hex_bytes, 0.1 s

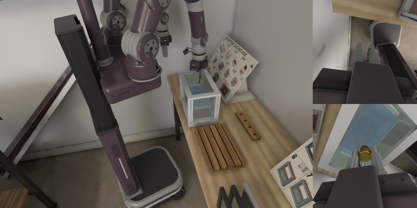R 157 585 887, 0 100 1, -64 1 -77, 28. L -9 550 1151, 0 100 0, 11 0 -99, 16. Base. Camera 813, -7 64 77, 99 12 0

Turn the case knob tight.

8008008007F9802A9BFFB800800800800800800D48800800800
